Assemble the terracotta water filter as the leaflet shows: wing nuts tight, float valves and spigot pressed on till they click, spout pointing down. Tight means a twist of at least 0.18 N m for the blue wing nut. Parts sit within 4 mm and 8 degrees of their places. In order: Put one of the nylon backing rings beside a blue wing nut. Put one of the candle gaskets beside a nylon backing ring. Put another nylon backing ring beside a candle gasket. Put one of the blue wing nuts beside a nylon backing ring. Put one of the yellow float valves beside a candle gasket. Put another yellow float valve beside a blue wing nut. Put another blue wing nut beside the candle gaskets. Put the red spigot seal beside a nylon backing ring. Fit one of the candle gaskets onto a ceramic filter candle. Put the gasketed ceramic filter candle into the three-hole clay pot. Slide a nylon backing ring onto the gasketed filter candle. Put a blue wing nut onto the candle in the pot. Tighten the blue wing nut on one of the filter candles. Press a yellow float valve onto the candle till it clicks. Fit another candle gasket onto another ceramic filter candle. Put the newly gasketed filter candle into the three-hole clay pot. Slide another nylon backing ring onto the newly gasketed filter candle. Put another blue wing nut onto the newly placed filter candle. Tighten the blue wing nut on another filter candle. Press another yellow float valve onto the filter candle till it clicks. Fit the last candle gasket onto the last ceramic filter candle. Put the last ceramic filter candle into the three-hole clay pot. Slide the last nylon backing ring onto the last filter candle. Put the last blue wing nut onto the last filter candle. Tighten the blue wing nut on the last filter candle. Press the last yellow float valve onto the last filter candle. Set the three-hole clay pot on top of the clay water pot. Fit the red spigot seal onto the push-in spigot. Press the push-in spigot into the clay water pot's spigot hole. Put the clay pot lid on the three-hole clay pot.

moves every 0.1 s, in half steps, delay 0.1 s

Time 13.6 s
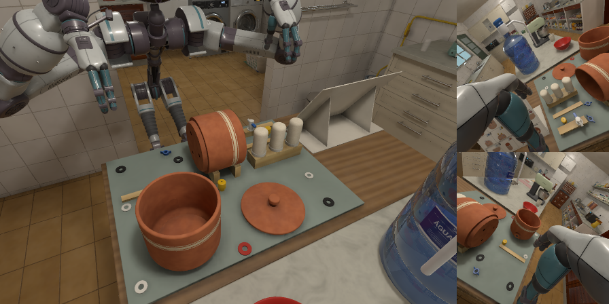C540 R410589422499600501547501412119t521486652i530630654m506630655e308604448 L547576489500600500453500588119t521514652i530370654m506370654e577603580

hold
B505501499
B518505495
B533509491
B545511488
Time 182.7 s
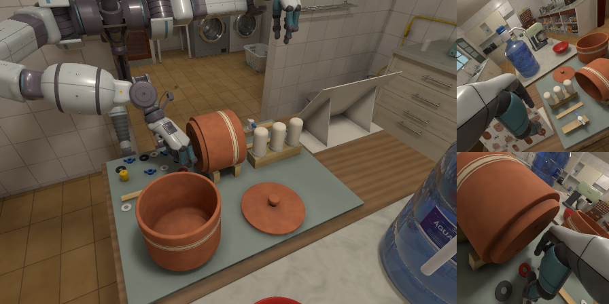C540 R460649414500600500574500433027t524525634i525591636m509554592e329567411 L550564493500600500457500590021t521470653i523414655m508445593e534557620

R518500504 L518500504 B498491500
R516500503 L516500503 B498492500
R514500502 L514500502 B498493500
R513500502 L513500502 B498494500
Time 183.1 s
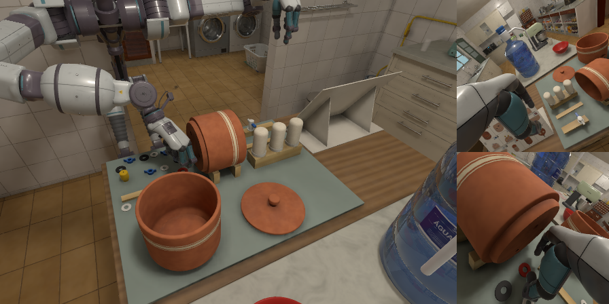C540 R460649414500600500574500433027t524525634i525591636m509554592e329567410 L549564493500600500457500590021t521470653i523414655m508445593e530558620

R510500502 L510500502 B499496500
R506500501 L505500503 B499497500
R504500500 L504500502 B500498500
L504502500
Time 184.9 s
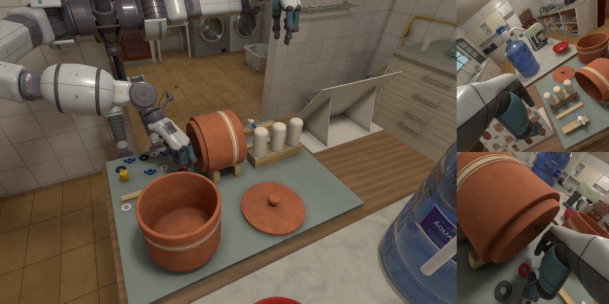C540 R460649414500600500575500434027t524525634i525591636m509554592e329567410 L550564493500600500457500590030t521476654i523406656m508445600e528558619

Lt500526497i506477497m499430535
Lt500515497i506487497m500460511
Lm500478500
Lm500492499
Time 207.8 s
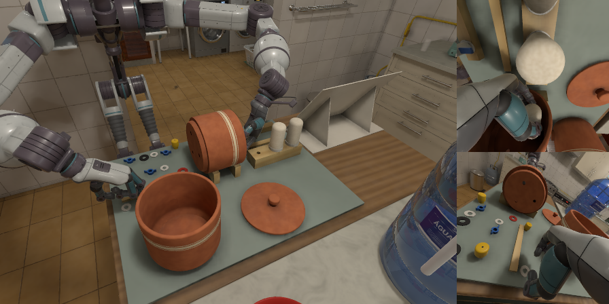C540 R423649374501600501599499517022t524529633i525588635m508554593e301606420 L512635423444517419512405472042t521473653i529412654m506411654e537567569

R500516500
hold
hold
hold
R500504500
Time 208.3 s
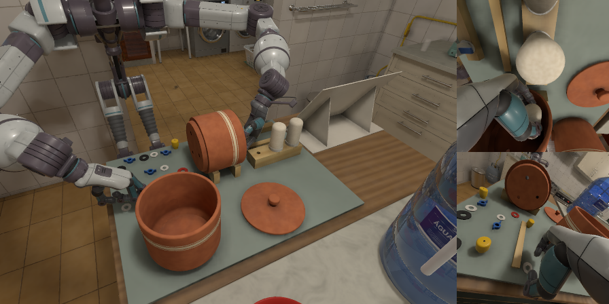C540 R423653374500600500598500517022t524529633i525588635m508554593e301608420 L512635423444517419512405472042t521473653i529412654m506411654e537567569

R500510500
R500512500
R500512500
R500512500
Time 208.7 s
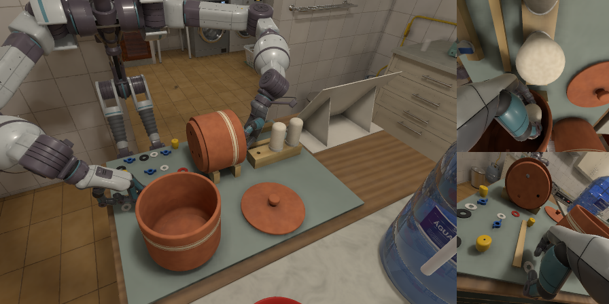C540 R423654374500600500598500517022t524529633i525588635m508554593e301608421 L512635423444517419512405472042t521473653i529412654m506411654e537568569

R502512501
R502512501
R500510500
R500510500
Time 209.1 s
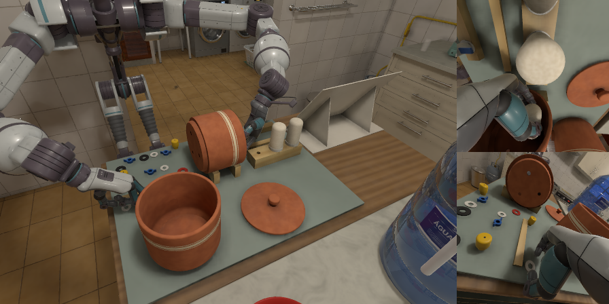C540 R423657374500600500598500517022t524529633i525588635m508554593e301609421 L512635423444517419512405472042t521473653i529412654m506411654e537567569

R500508500
R500510500
R500510500
R500508500
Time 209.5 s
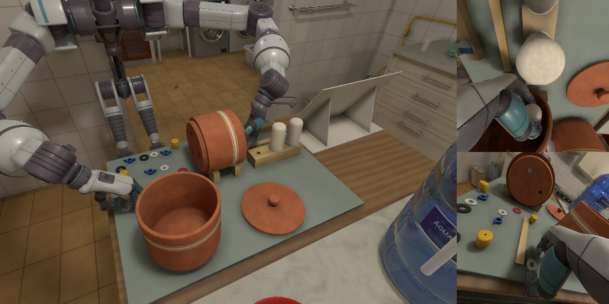C540 R423659374500600500598500517022t524529633i525588635m508554593e301610421 L512635423444517419512405472042t521473653i529412654m506411654e537567569

R500506500
R500504500
R499504502
R499504502
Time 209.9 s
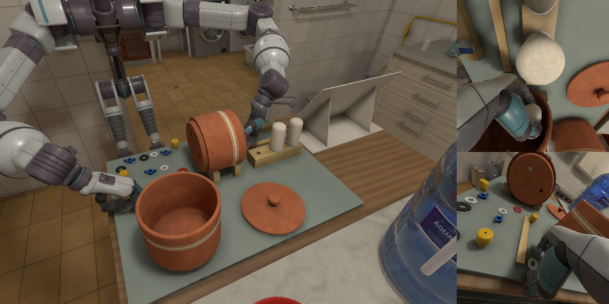C540 R423660374500600500598500517022t524529633i525588635m508554593e301611422 L512635423444517419512405472042t521473653i529412654m506411654e537567569

R500506500
hold
R500506500
R500506500i500501500
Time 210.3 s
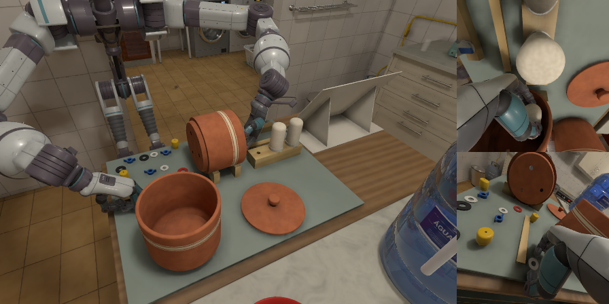C540 R423661374500600500598500517022t524529633i525587635m508554593e301611422 L512635423444517419512405472042t521473653i529412654m506411654e537567569

R500500500
hold
Ri499501501
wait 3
Ri500500501
Rt500504500i500496500
Ri501495500
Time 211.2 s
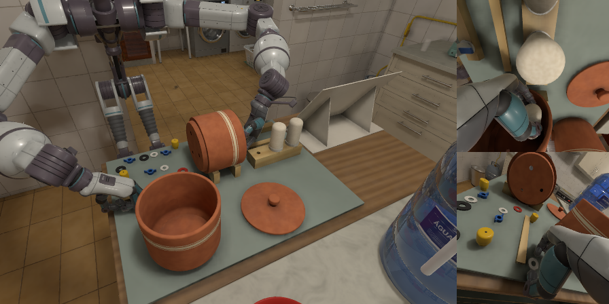C540 R423661374500600500598500517022t524529633i525588635m508554593e301611422 L512635423444517419512405472042t521473653i529412654m506411654e537568569

Rt500504500i501495500
Rt500503500i501495500
Ri500495500
Ri500495500
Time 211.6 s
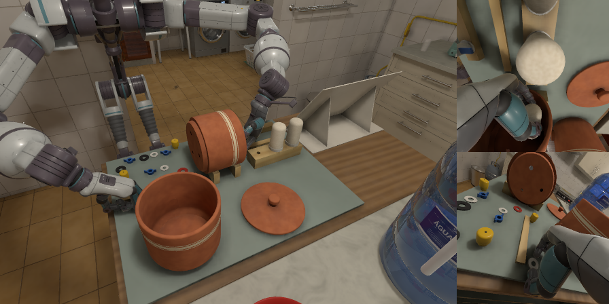C540 R423661374500600500598500517015t524533633i526583635m508554593e301611422 L512635423444517419512405472042t521473653i529412654m506411654e537568569

Rt500502500i500495500
Rt500503500i501495500
Rt500499500i500499500
Rt500502499i500498499m500500498
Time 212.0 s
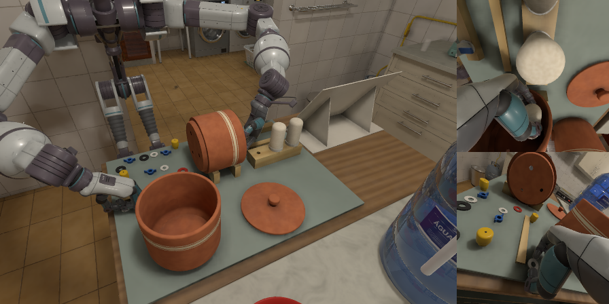C540 R423661374500600500598500517011t524534634i526578636m508554593e301611422 L512635423444517419512405472042t521473653i529412654m506411654e537567569

Rm501499496
R500502500t500504499i500497499
Rm500500496
Rm500500496
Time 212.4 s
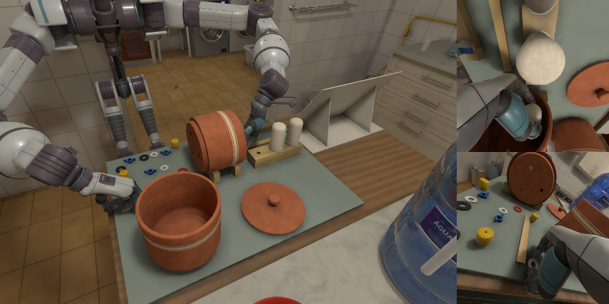C540 R423661374500600500598500517011t524535633i526578635m509554589e301611422 L512635423444517419512405472042t521473653i529412654m506411654e537568569

Rm500500496
hold
Rm500500496
hold
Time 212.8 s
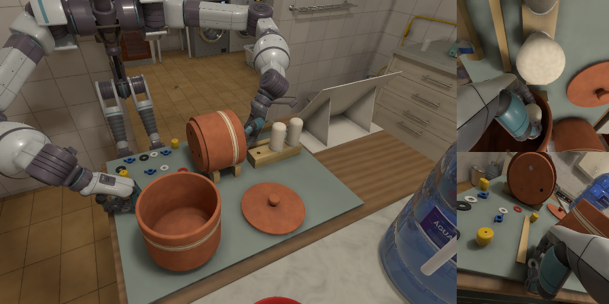C540 R423661374500600500598500517011t524535633i526578635m509554585e301611422 L512635423444517419512405472042t521473653i529412654m506411654e537568569

hold
R500496500m500501498
R500484500
R500464500
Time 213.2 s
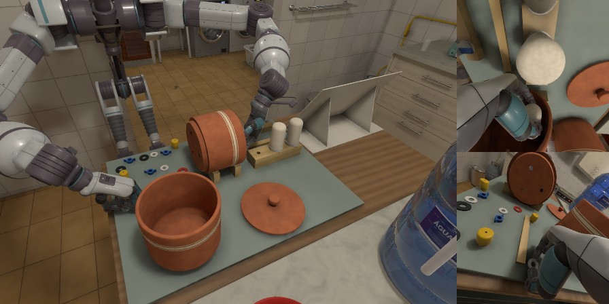C540 R423660374500600500598500517011t524535633i526578636m509554582e301611422 L512635423444517419512405472042t521473653i529412654m506411654e537568569

R502442501
R506444505510508498500
R515460510521518497500
R521482512530524497500
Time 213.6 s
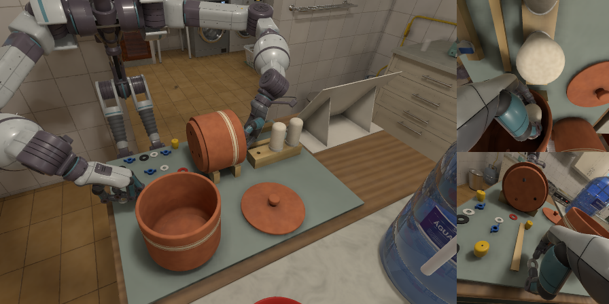C540 R424650374501600504599498514011t524535633i526578636m509555581e301608421 L512635423444517419512405472042t521473653i529412654m506411654e537567569

R523490513531526495500
R520494514531526495500
R518494513531526495500
R520492514531526495500e503508504
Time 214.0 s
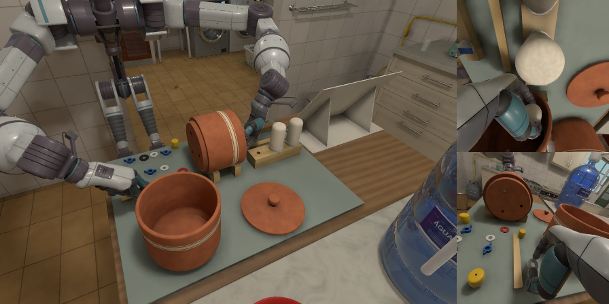C540 R429648378507597525600495495011t524535633i526578636m509555581e304610421 L512635423444517419512405472042t521473653i529412654m506411654e537568569

R520492514531526495500
R520494514531526495500
R520496514531526495500
R519496516531526495500
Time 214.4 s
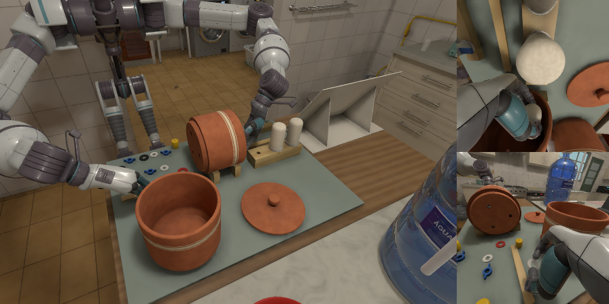C540 R433646382516588544597495475011t524535633i526578636m509555581e304612422 L512635423444517419512405472042t521473653i529412654m506411654e537567569

R519494516529526494500
R519494516529526494500
R518494518531526495500
R519494516531526495500
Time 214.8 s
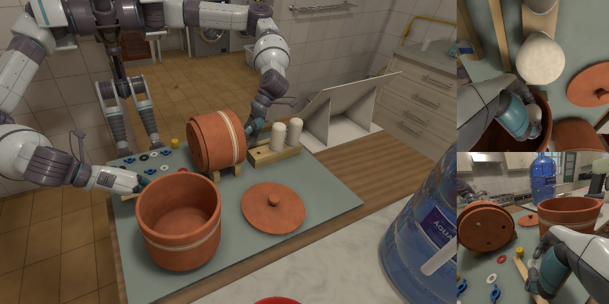C540 R438644385528577558590499457011t524535633i526578636m509555581e303616424 L512635423444517419512405472042t521473653i529412654m506411654e537567569

R518496518531526495500
R518496518531526495500
R518496518531528495500e481514511
R517496519529528494500
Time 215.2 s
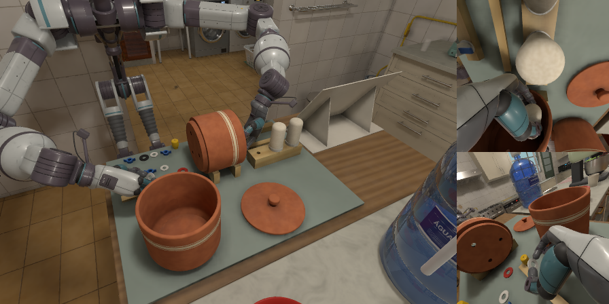C540 R442643389542561567581508442011t524535633i526578636m509555581e301621427 L512635423444517419512405472042t521473653i529412654m506411654e537567569

R516494518529526494500
R516496518531526495500
R517494519531526495500
R518494522529526494500
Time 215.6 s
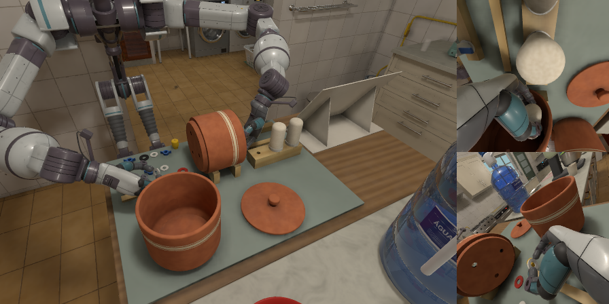C540 R446641393557545569569520430011t524535633i526578636m509555581e298624429 L512635423444517419512405472042t521473653i529412654m506411654e537568569

R518496522529526494500
R517496519531528495500
R517498519531526495500 Lt501471492i500519495
R517498521531526495500
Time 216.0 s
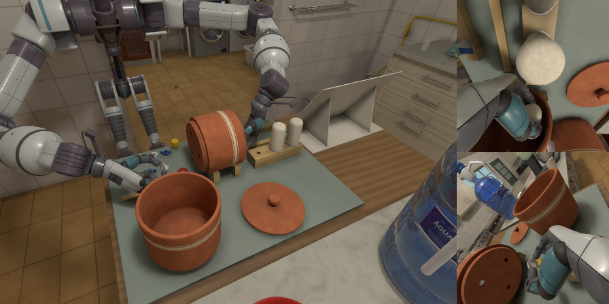C540 R451639397571528565556534424011t524535633i526578636m509555581e294627432 L512635423444517419512405472042t521473653i529412654m506411654e537568569

R518498522531526495500
R518498522531526495500
R518500522529526494500
R523500522529526494500e499516511
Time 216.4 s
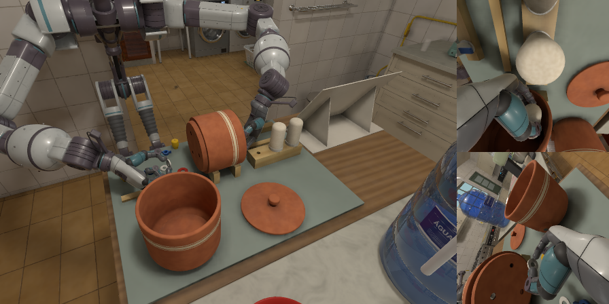C540 R455638401582512555543549424011t524535633i526578636m509555581e292629434 L512635423444517419512405472042t521473653i529412654m506410654e537568569

R526502524529524496500
R531500523520518496500t500502499
R534500521510510498500t500501499m500500502
R527500513m500500503
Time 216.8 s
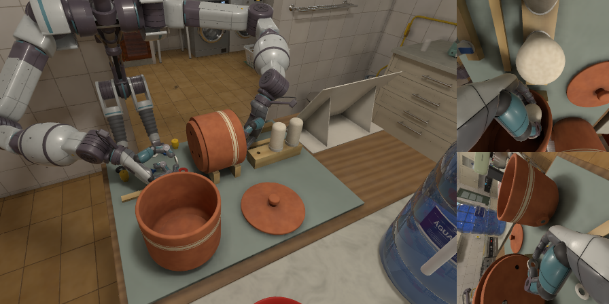C540 R461638405590502544534560427011t524535633i526578636m509555581e294634437 L512635423444517419512405472042t521473653i529412654m506410654e537568570

R513500506
R502500501m500500502
hold
hold
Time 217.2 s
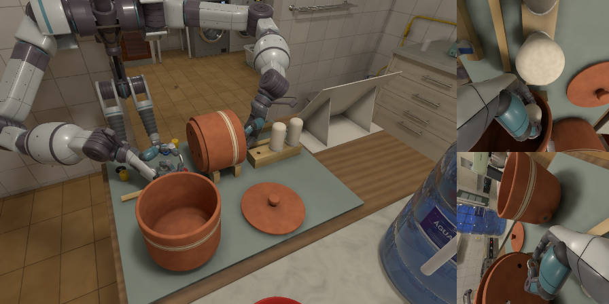C540 R463638406590501543534560428011t524535633i526578636m509555584e297636438 L512635423444517419512405472042t521473653i529412654m506410654e537568569

L500498500
L500496500
hold
L497494501
hold
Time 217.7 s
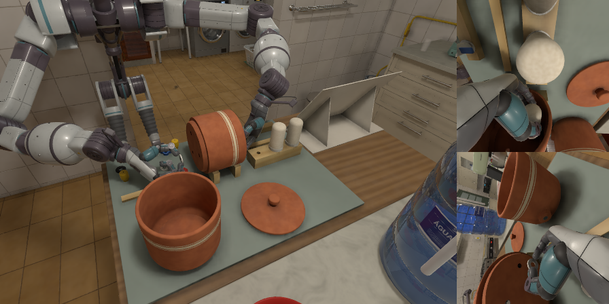C540 R464638406590501543534560428011t524535633i526578636m509555584e297636438 L512634423444517419512405472042t521473653i529412654m506410654e537567570

L500494500t503471493
L498498499
L496498498
L495500497
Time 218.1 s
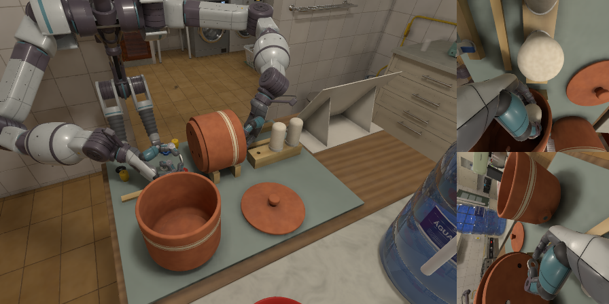C540 R463638406590501543534560428011t524535633i526578636m509555584e297636438 L512634423444517419512405472042t521473653i529412654m506410654e537567570

L495498497
hold
L496500500
L495500497t503472493i500518495m501511497
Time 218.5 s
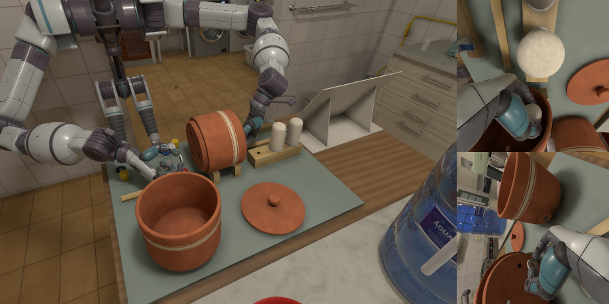C540 R463638406590501543534560428011t524535633i526578636m509555584e297636438 L511633423444517419512405472042t521473653i529412654m506410654e537567569

L491500496
L489500495
L488500497
L488500497
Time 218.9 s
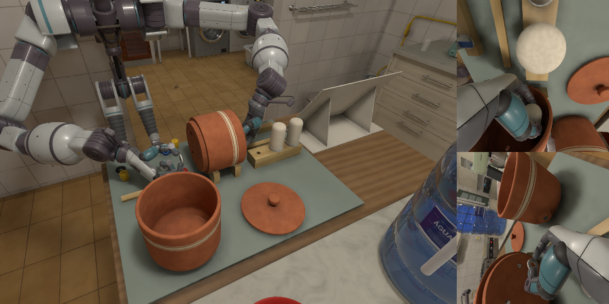C540 R463638406590501543534560428011t524535633i526578636m509555584e297636438 L509634422444517419512405472042t521473653i530412654m506411654e537567569

R500500500 L489498495
L489498495
L491500496
L491500496
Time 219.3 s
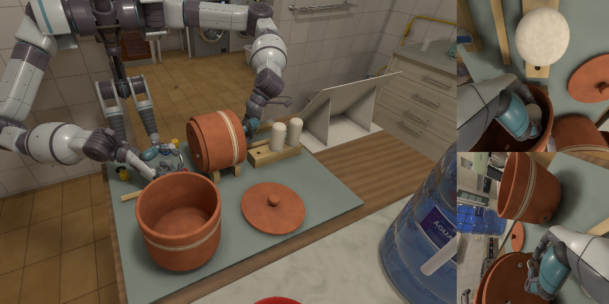C540 R463638406590501543534560428011t524535633i526578636m509555584e297636438 L507634421444517419512405472042t521473653i530412654m506411654e537567568

L491500496
L489498495
L489500495
L489500495
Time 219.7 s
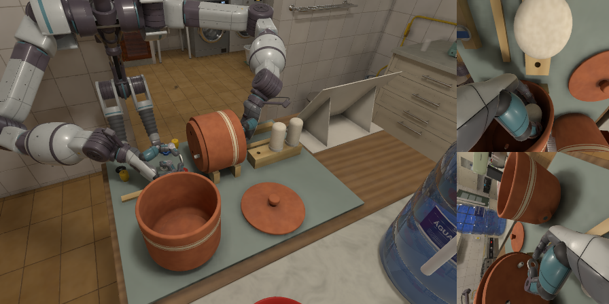C540 R463638406590501543534560428011t524535633i526578636m509555584e297636438 L505634420444517419512405472042t521473653i530412654m506411654e537567567

L489500495
L491498496
L493498497
L495500497t504471492m500511497
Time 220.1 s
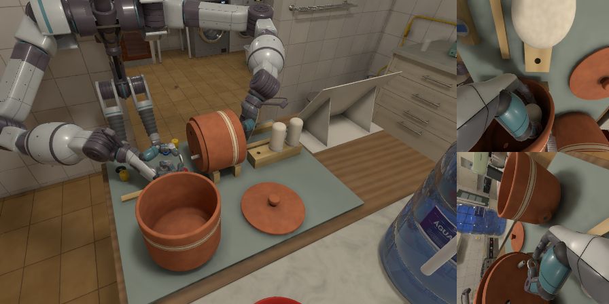C540 R463638406590501543534560428011t524535633i526578636m509555584e297636438 L503634419444517419512405472042t521473653i530412654m506411654e536567566

L494500499
hold
hold
hold
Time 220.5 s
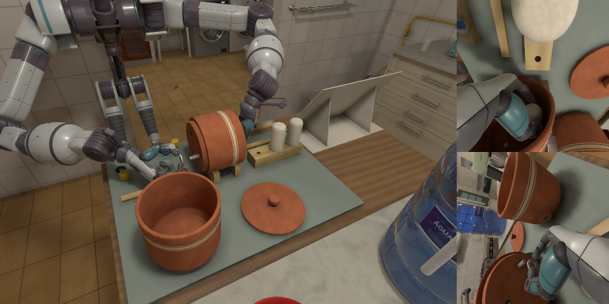C540 R464638406590501543534560428011t524535633i526578636m509555584e297636438 L502634419444517419512405472042t522473653i530412654m506411654e536567565

hold
R504498497
R508498497
R510498498500502500500
R510498498
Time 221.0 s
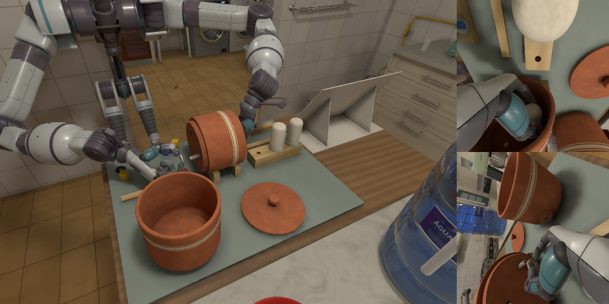C540 R464637406590501543534560428011t524535633i526578636m509555584e298636438 L502634419444517419512405472042t522473653i530412654m506411654e536567565

R510496498
R509496495500502500500
R509498495
R509498495
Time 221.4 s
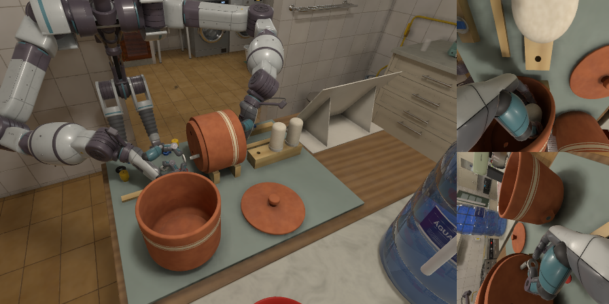C540 R466637405591501542533560427011t524535633i526578636m509555584e300636438 L502634419444517419512405472042t522473653i530412654m506411654e536567565

R510496498500502500500
R510496498
R510496498
R509496495
